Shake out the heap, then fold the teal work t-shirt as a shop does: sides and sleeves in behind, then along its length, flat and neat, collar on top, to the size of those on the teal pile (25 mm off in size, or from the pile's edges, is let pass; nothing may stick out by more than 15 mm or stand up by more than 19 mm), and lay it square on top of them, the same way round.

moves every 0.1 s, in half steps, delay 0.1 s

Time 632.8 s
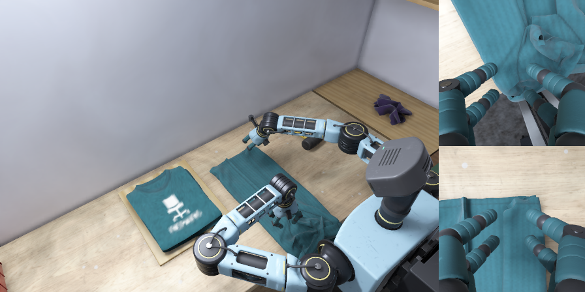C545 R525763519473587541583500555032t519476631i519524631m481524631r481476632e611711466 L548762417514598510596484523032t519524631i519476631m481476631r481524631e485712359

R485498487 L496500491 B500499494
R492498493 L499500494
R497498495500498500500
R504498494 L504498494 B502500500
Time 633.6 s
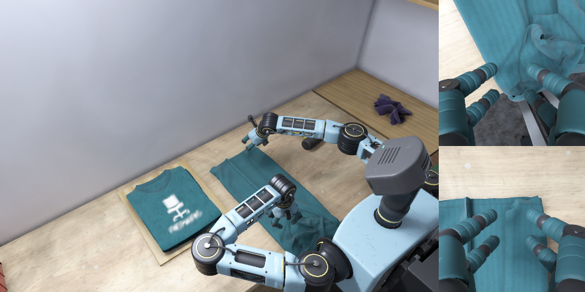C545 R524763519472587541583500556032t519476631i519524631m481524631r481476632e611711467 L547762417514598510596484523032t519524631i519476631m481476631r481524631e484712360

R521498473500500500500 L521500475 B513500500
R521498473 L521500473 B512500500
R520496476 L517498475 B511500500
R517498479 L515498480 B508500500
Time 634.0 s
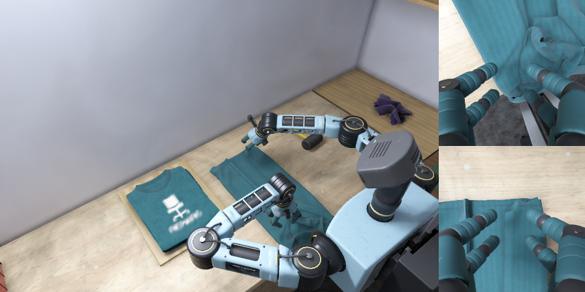C545 R524763520472587542583500556032t519476631i519524631m481524631r481476632e613710475 L547762418514598510596484523032t519524631i519476631m481476631r481524631e481712364

L509498487 B505500500
hold
hold
hold
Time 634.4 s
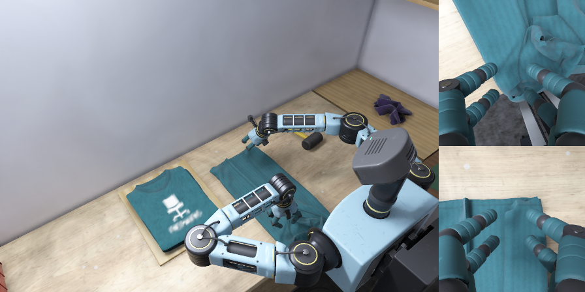C545 R524763519472587541583500556032t519476631i519524631m481524631r481476632e614710478 L547762418514598510596484523032t519524631i519476631m481476631r481524631e479712366

L502500499
hold
hold
R508498494 L494498501
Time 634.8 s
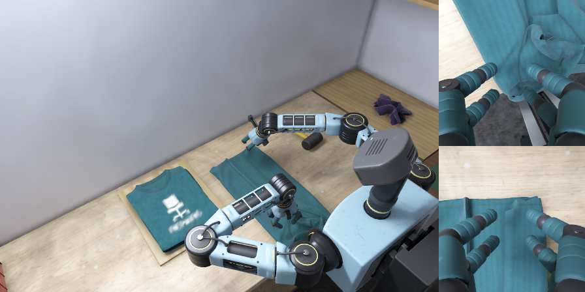C545 R524763519472587541583500556032t519476631i519524631m481524631r481476632e614710478 L547762417514598510596484523032t519524631i519476631m481476631r481524631e479712365

R514496487499498498500t500499500i500501500m500501500r500499500 L485496505503502501500
R524492476497496497500 L466492511505502502500
R534490464495496494500t500499500i500502500m500502500r500498500 L448488517509504505500
R547488450492494493500t500499500 L427486527511506506500
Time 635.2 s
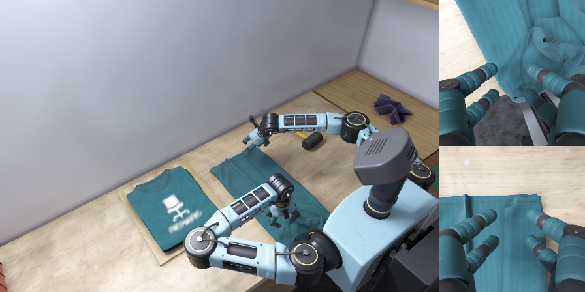C545 R526763517472587541582499557033t519475631i519524631m481524632r481476632e616709479 L545761418514598511596484522032t519524631i519476631m481476631r481524631e479712363

R558486438491492489500t500499500 L411484536514508507500
R562486430490490487500t500499500 L402484545515510509500
R563488427489490485500t500498500i500501500m500502500r500498500 L401486548518510510500
R562490423487492486500t500499500 L403488553518510510500
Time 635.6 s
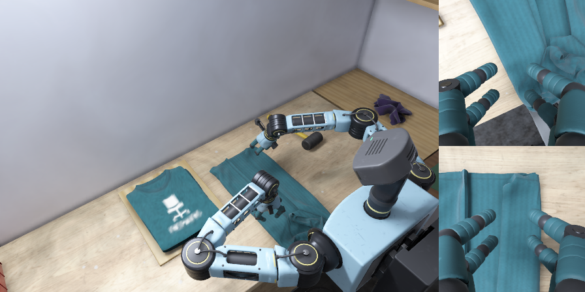C545 R534761508475590536580498560035t519474631i519526632m481526632r481474632e624707482 L531759424512598518597485516032t519524631i519476631m481476631r481524631e478711355

R560492424487492486500t500499500i500502500 L408490558518510510500
R558492425487492486500t500499500 L415492563518510510500
R556494426487490486500m500501500r500499500 L421496567518510510500
R554496425487490486500t500499500 L430498572518510510500e499498518
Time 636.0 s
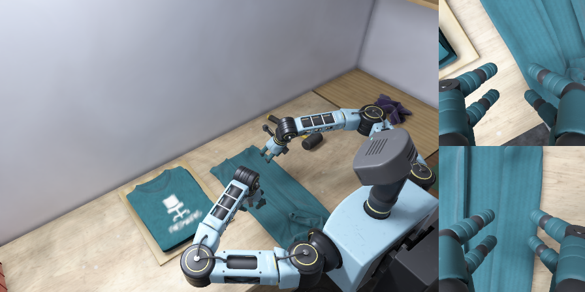C545 R544759495480594529576496564038t519473631i519527632m481527632r481473632e631705483 L515757434509596526599488509032t519524631i519476631m481476631r481524631e477712351

R552498426487490486500t500499500i500501500m500502500r500498500 L434498577519510509500
R549500425488488488500t500499500 L441500582520510506500
R544500423488488488500t500499500i500502500 L444502585522510505500
R535502418488488488500t500499500 L448506588524510504500
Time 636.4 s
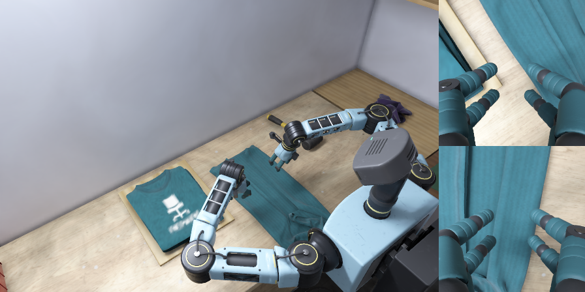C545 R552759483485596522572496569040t519472631i519528632m481529632r481472632e636704484 L504757447507593535600491502032t519524631i519476631m481476631r481524631e478712355

R527504415486488489500t500499500 L451510591524512504500
R518508410486486489500t500499500 L455512593524512504500
R512510406486486489500t500499500i500501500m500501500r500499500e469498494 L459516598524512504500
R506512403488486488500t500499500 L464518600524512504500
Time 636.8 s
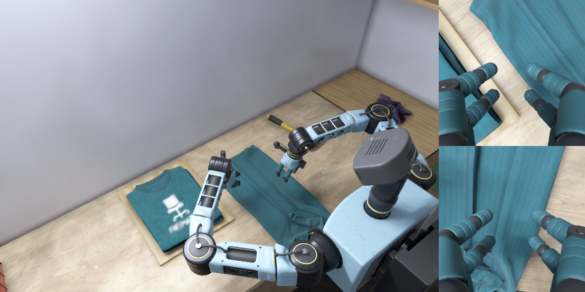C545 R557760469489598514567497574042t519471631i519529631m481529632r481471632e636705484 L495758463509589546600493494032t519524631i519476631m481476631r481524631e478714362

R500514399488488488500t500499500i500501500m500502500r500498500 L468520603526512504500
R495516397487486491500t500499500 L473522605526512504500
R491516399487488491500t500499500i500501500 L477524608524510504500
R490516410488488492500 L484522600522508505500
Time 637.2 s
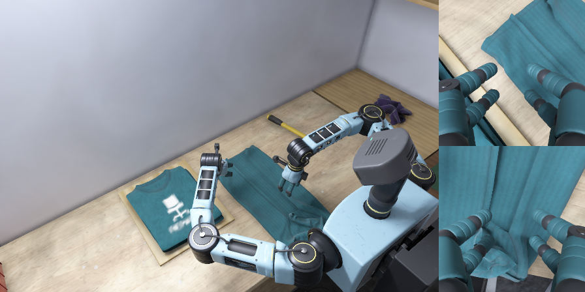C545 R557762452495600507560498580044t519470631i519530631m481530631r481470632e628705483 L489761480512582556599495486032t519524631i519476631m481476631r481524631e482718372

R490514425490490493500 L493520585520508504500
R493510446493494494500 L497516561515506504500
R496506462496496495500 L501510541
hold
